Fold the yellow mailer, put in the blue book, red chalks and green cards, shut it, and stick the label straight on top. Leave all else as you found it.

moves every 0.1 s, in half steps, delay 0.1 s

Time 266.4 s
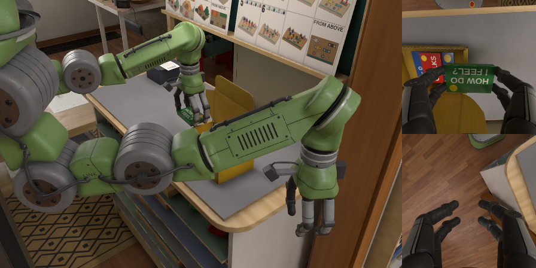C534 R548634370500600500492500600036t519474647i518526646m482525646r482474646e474596371 L493651494500600500446500584085t518552647i518451647m482451647r482551646e420600471

L562504416
L558518421
L551534431
L531546459
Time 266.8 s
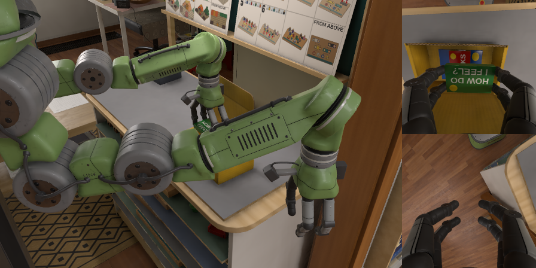C534 R548634370500600500492500600036t519474647i518526646m482525646r482474646e474596371 L506655477499600500446500584085t518552647i518451647m482451647r482551646e430599467

L510548486
L498546499
L497542503
L497532503
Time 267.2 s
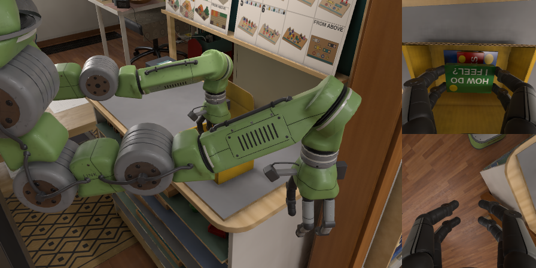C534 R548634370500600500492500600036t519474647i518526646m482525646r482474646e474596371 L508665475500600500446500584085t518552647i518451647m482451647r482551646e431603466

L498522501
L498510499
Le506538500
hold
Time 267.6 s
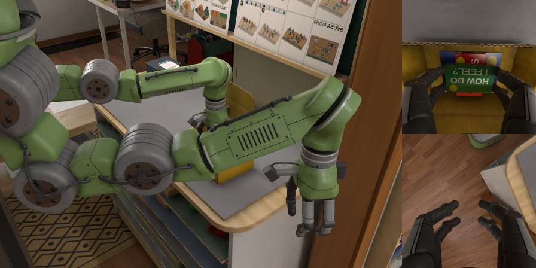C534 R548634370500600500492500600036t519474647i518526646m482525646r482474646e474596371 L508668475500600500446500584085t518552647i518451647m482451647r482551646e430605466

hold
hold
Le508536502
L496500505
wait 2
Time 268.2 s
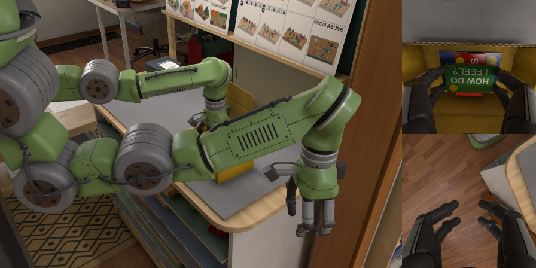C534 R548634370500600500492500600036t519474647i518526646m482525646r482474646e474596371 L508668476500600500446500584085t518552647i518451647m482451647r482551646e430605466

hold
Lt500493500i500514500m500514500r500484500
Lt500499500i500501500m500501500r500498500
Lt500501500i500499500m500499500r500501500
Lt500501500i500499500m500499500r500501500
Lt500502500i500499500m500499500r500502500
Lt500503500i500498500m500498500r500502500
Lt500507500i500491500m500492500r500507500
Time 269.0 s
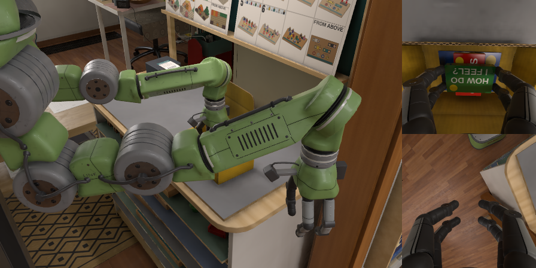C534 R548634370500600500492500600036t519474647i518526646m482525646r482474646e474596371 L507668476500600500446500584091t518555647i518449647m482448647r482554646e430605466

Li500490500m500491500r500507500
Li500493500
hold
hold
hold
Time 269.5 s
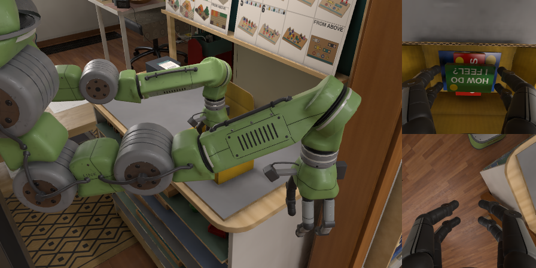C534 R548634370500600500492500600036t519474647i518526646m482525646r482474646e474596371 L507668476500600500446500584106t518561647i518439647m482440647r482561647e430605466

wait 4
L498490501
L498472501
L498456501
L498452501
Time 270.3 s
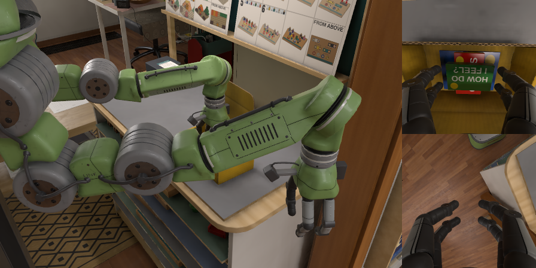C534 R548634370500600500492500600036t519474647i518526646m482525646r482474646e474596371 L508664476501600500446500584106t518561647i518439647m482440647r482561646e430603466

L485450515
L463444548
L439450580499500502500
L422470604
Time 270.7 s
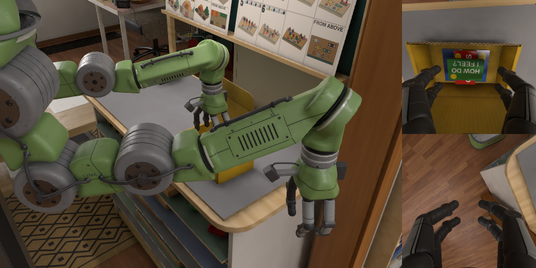C534 R548634370500600500492500600036t519474647i518526646m482525646r482474646e474595371 L503654482501600500446501584106t518561647i518439647m482439647r482561646e425599469

L412490616
L409498619
L412492616
L415482615
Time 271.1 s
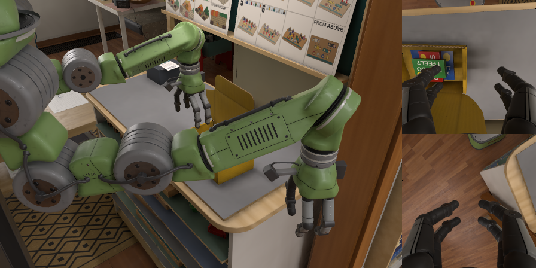C534 R548634370500600500492500600036t519474647i518526646m482525646r482474646e474595371 L485651505501600499446501584106t518561647i518439647m482439647r482561646e414600475

L429466594
L457448556
L481448522
L494470505
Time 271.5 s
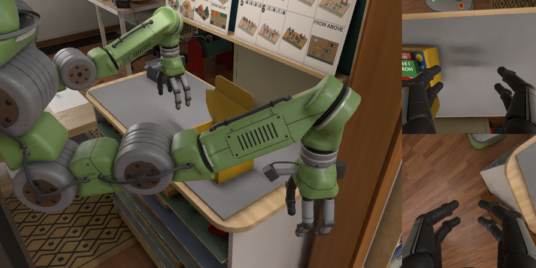C534 R548634371500600500492500600036t519474647i518526646m482525646r482474646e474595371 L473643520501600499446501584106t518561647i518439647m482439647r482561646e411600479

hold
L498498499
hold
hold
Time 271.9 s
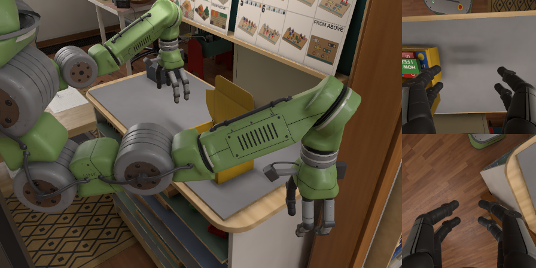C534 R548634370500600500492500600036t519474647i518526646m482525646r482474646e474596371 L473641521500600500446500584106t518561647i518439647m482439647r482561646e412600479

B500499504
B502497515
B505495533
L500500500 B507492550
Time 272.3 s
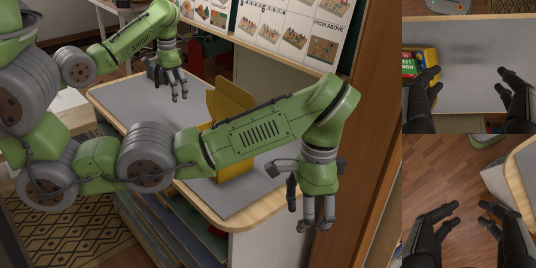C534 R550634377500600500488500599036t519474647i518526646m482525646r482474646e477596374 L469640524500600500442500582106t518561647i518439647m482439647r482561646e410600479

Le504516501 B508490561
B509489565
B509489564
B508491555
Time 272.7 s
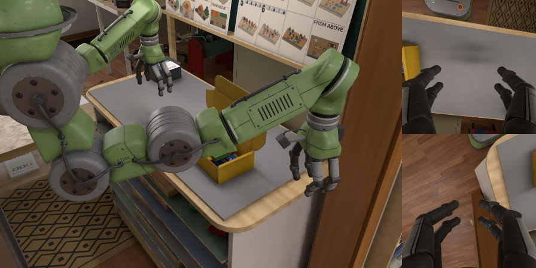C534 R559634405500600500470500595036t519474647i518526646m482525646r482474646e487595388 L452641534500600500429500570106t518561647i518439647m482439647r482561646e402601480

B506493542
Le503516503 B503496524
hold
hold
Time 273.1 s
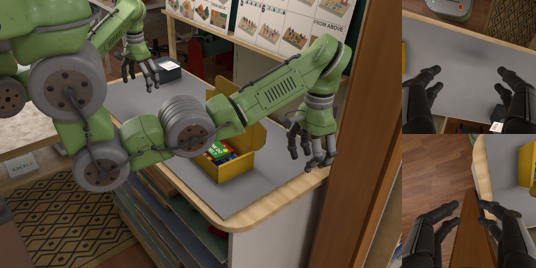C534 R560634418500600500462500593036t519474647i518526646m482525646r482474646e490595395 L444641538500600500423500564106t518561647i518439647m482439647r482561646e398602480

hold
hold
hold
R496500507502488501500 L514498496499512498500t500497500i500502500m500503500r500497500
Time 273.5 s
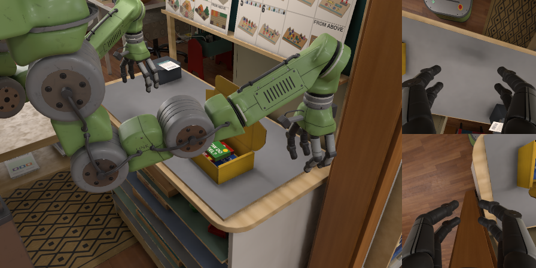C534 R560634417500600500462500593036t519474647i518526646m482525646r482474646e490596395 L444641538500600500423500564106t518561647i518439647m482439647r482561646e398602480

R489500516504474499500e493498502 L528498489497528495500t500491500i500508500m500508500r500491500
R483502524509458498500 L545496482498546493500t500488500i500511500m500512500r500488500
R478502533511448499500e487504502 L559494477499558489500i500511500m500512500r500488500
R477504537511442499500 L567494476499562487500t500495499i500511500m500512500r500488500
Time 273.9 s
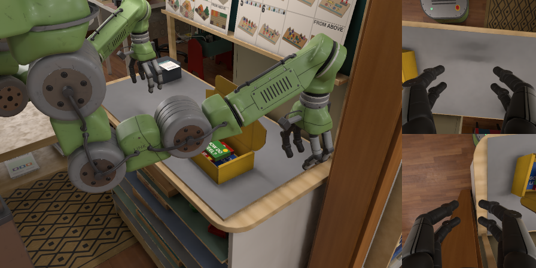C534 R557635422500600505439496579036t519474647i518526646m482525646r482474646e488596395 L453640535504600498446504584084t518550647i518450647m482451647r482550646e402602481

R479504538511440497500 L567496478499562487500t500496499i500512500m500512500r500488500
R479504536512440495500 L567494478499564487500t500495500i500512500m500512500r500488500e530494511
R477504535512442493500 L567494476500564485500t500493500i500512500m500512500r500488500
R477502535510442493500 L565494475503562484500t500492500i500512500m500512500r500488500
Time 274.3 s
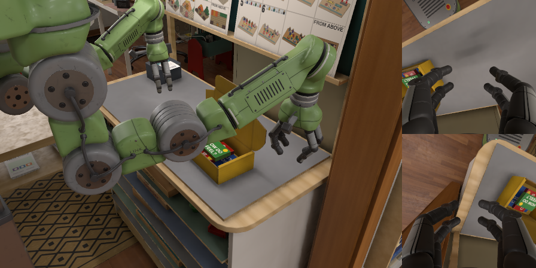C534 R553636430500599513411494545036t519474647i518526646m482525646r482474646e485600396 L468639530511599493489508599064t518543647i518464647m482465647r482535646e409602483

R477504535511442491500 L565496475504562485500t500490500i500510500m500505500r500495500
R477504537513442491500 L567494478505562483500t500488500i500505500m500505500r500495500
R477504537513442491500 L567494478505562483500t500488500i500504500m500503500
R479502536512442489500 L567494478507562481500t500497499i500508498m500509498r500491498
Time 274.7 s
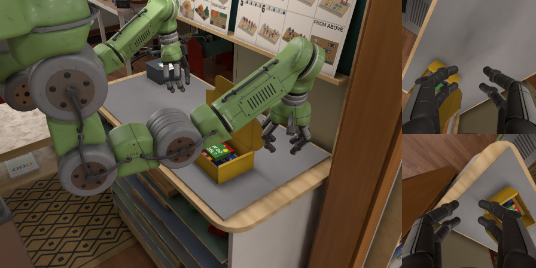C534 R549637438499598521400498504036t519474647i518526646m482525646r482474646e483604397 L483639526518598490535503594041t518529647i518473647m482472647r482528647e416604486

R478504533512446487500 L565494477507560481500t500499500i500501500m500502500r500498500
R482504528510456488500e491510504 L552496480506548485500t500497499i500504499m500503499r500497499
R486502521507468492500 L535496485505534489500t500490498i500510497m500509497r500491497
R491498510504482495500 L517496492504518493500t500501500i500499500m500499500r500501500
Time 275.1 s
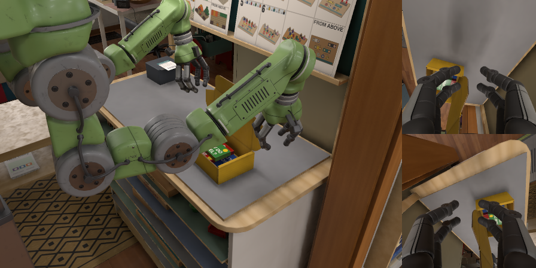C534 R545638445499596527404507472036t519474647i518526646m482525646r482474646e481607398 L495638522523596487566495575030t518524645i518479645m482478645r482522645e422605487

Lt500502501i500495501m500495501r500504501
Lr500507502
Lm500497501r500503501
R498498501499500502500 L498500499
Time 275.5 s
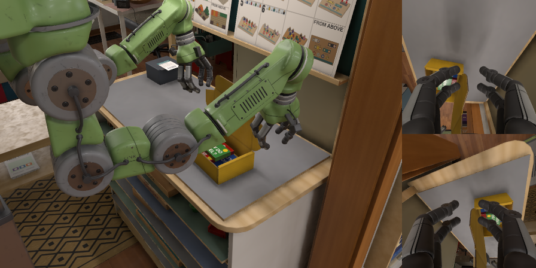C534 R545638445499596527405508469036t519474647i518526646m482525646r482474646e481607398 L495638522524596487568493573036t518527646i518475646m482474646r482526646e422605487

R495498509496502505500 L506500493497498503500
R493498517493504508500 L514498487493498508500
R489498530490506514500 L522498481491494516500
R487498538489508516500e520456531 L528498475493492519500
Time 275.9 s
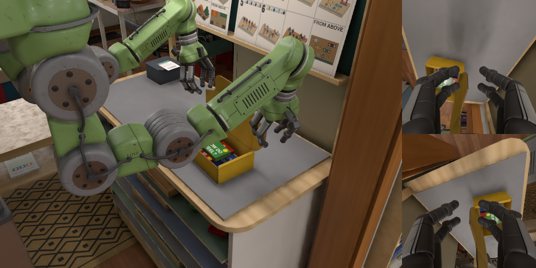C534 R543638448493597523404500471036t519474647i518526646m482525646r482474646e483604401 L498638520518597484566500575036t518527646i518475646m482474646r482526646e426601488

R484498541490510514500 L530498467494492515500
R478500539491510508500 L527498464497490510500
R474502538495510503500 L519502462498490506500
R475496535498514501500 L517498463501488504500
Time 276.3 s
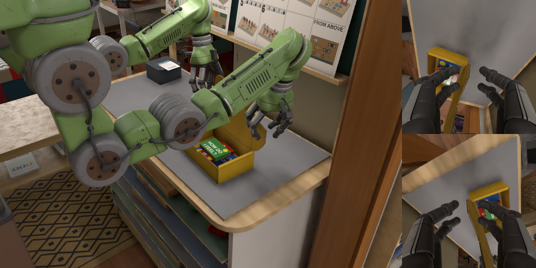C534 R540638457488598517403492478036t519474647i518526646m482525646r482474646e484598406 L505638513511598481561508579036t518527646i518475646m482474646r482526646e433595486

R479498523497526503500 L510498472498476506500
R484498512494538507500 L504496480496462507500
R489498503493546508500 L495498488496454507500
R487496501495548509500 L493498490495452509500
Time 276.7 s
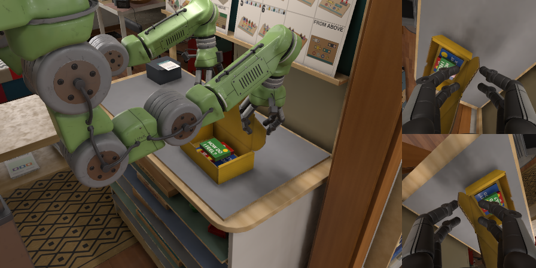C534 R537638460488598517401487503036t519474647i518526646m482525646r482474646e482596407 L506638508510598482539512591036t518527646i518475646m482474646r482526646e433594484

R486498498496548507500 L491498489495452509500
R485498496496546507500 L488496490495452509500
R482498497495546509500 L487498488495452509500t500499500
R482498499493548508500m500501500e494506498 L489498487493454508500t500498500
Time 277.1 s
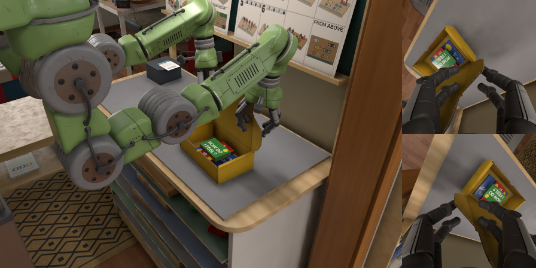C534 R534638459488598517409483537038t518472647i518526646m482526646r482474646e480595405 L504638506510598482505517598038t518528647i518475646m482473647r482526646e431592482

R481500501493548508500t500503499 L492498483493454508500t500497500
R480500505495548509500t500504499m500501501e496512501 L493498481495452509500
R477498508495548509500 L497498476495452509500t501496499
R473500513495546509500t500504499e494510507 L500500471495454509500
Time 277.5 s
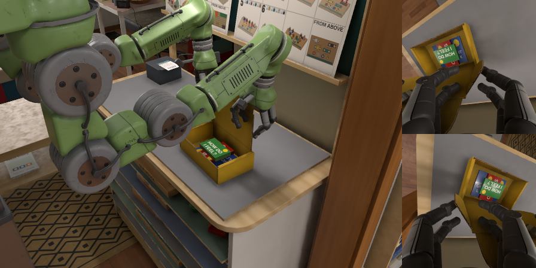C534 R530638460488598517428480566037t518472647i518526646m482526647r482474646e477597405 L503638503510598482471520593037t518528647i518475646m482475646r482526646e429592479

R471498521496540507500t500504499e493508510 L506500466496458507500t501496499m500498500
R475500520496532505500t500505499e497510510 L507498469496466505500
R493496494501518502500 L490496499496482499500t500496499
R513494462510504501500 L472494532494496492500m500498501
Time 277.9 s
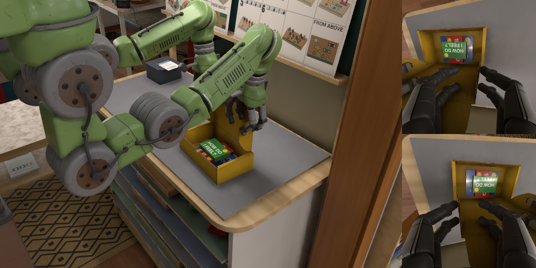C534 R527638463489598518446479581035t518474647i518526646m482526647r482473647e475599405 L504638498512598482449521583036t519526647i518474646m482474646r482526646e428591477

R524482447520500504500m500500499 L463482550486502483500
R528470448528500510500e517502463 L463470550477500479500
R530468453536502519500 L469468549469498477500t500500501m500501500
R536476456539502524500t500498500 L477476552461498476500t500502500
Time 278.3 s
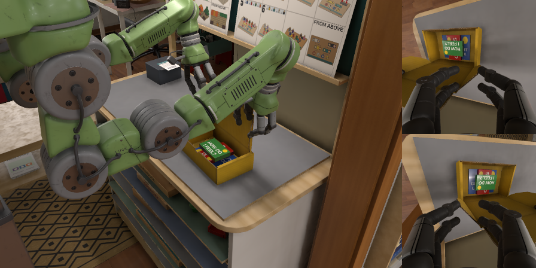C534 R533633453482591536448460576033t518477646i518526646m482526646r482474647e478599397 L497633508525591468453540579033t519523646i518474646m482473647r482526646e420592484

R545490461540500528500 L487492559455500476500t500503500e494500571
R547506466537498530500 L491506560456502479500t500502500
R533508478525498520500t500499500 L495508540472502488500
L498502514489500495500
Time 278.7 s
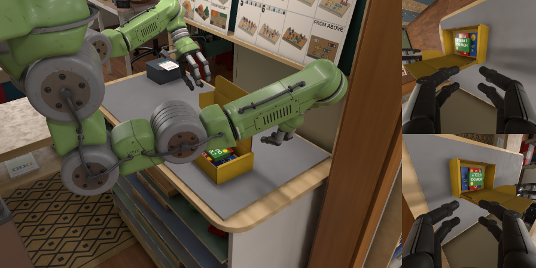C534 R541632447465575557458434562035t518475646i518526646m482526646r482474647e489597392 L496632518537575445461566564036t519526646i518474646m482474647r482526646e419591497

hold
hold
hold
hold
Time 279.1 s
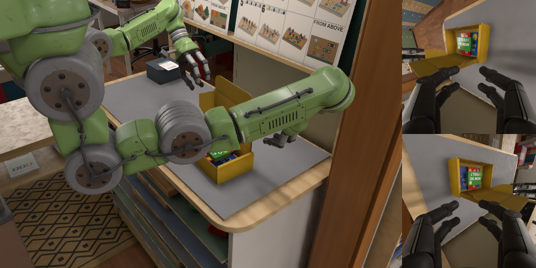C534 R541632446466574557458433562035t518474646i518526646m482526646r482474647e488597392 L496632518538574444462567564036t519526646i518474646m482474647r482526646e419591497

R501502502
hold
hold
R496498499
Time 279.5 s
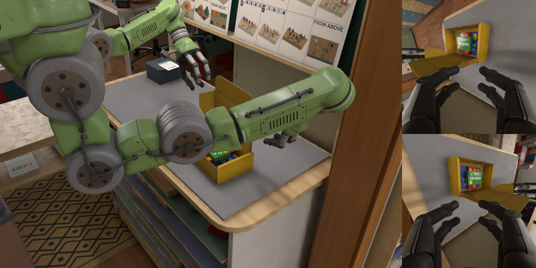C534 R541633447465574557458433562035t518474646i518526646m482526646r482474647e489597392 L496632518537574444462567563036t519526646i518474646m482474647r482526646e419591497

hold
hold
R501512498503502503500t500494500i500507500m500506500r500494500 L499514502497500497500t500506500i500494500m500494499r500506500
R505528497509502505500t500488500i500512500m500511500r500488500 L501530504493500496500t500511500i500488500m500489499r500511500
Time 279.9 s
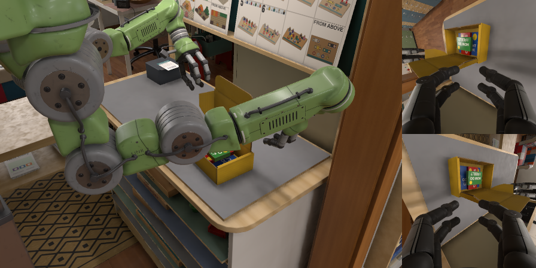C534 R541633447465574558459432561038t518473646i518527647m482528646r482473647e489597392 L496633518538573444462568563038t519527646i518473646m482473647r482527646e419592497

R507548496512500508500t500484500i500516500m500515500r500484500 L502548509487500494500t500516500i500484500m500484500r500516500
R509560496516500511500 L503560511484500491500t500511500
R511568497518500511500m500507500 L505568512482500489500m500493500
R511566499519500512500 L506566508481500488500
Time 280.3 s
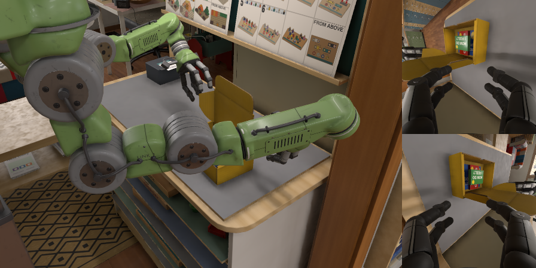C534 R544645447460564565465423554068t518457646i518542647m482542646r482458647e493604390 L497645520542565436467576555068t519542647i518458646m482458647r482542646e420597502

R500554515523500513500 L516554494477500485500
R487540532527502516500 L525540480474500482500
R480522532525502514500 L523522471477500485500
R481508524518502509500 L512508472482498489500
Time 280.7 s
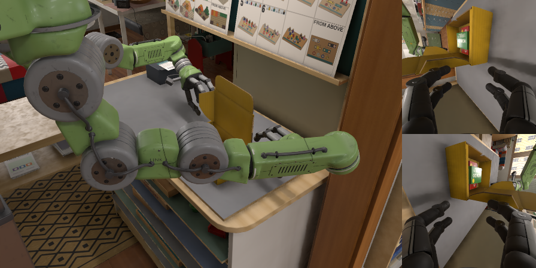C534 R542654452453547575474412539070t518457646i518543646m482543646r482457647e497609391 L502654517547548426476588541069t519543647i518458646m482457646r482543646e424600508

R477502516513500506500 L500502471488500490500
R470502510511500505500 L492504469490500493500
R469502512512500508500 L493502467488500492500
R473502515512500508500 L497502468488500492500i500498501
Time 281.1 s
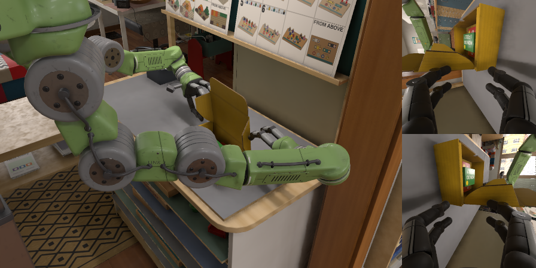C534 R538654454451538579479407531067t518457646i518540646m482543646r482457647e494611391 L502654511550538422481592533067t519543647i518459646m482457646r482543646e423603506

R475504520512500508500i500504501 L504502470488500492500i500497501
R479502523511500505500 L509502469488500492500i500496501
R483502522507500504500i500507501 L510502474i500493501
R486500519502500501500i500507501 L511502478499500498500
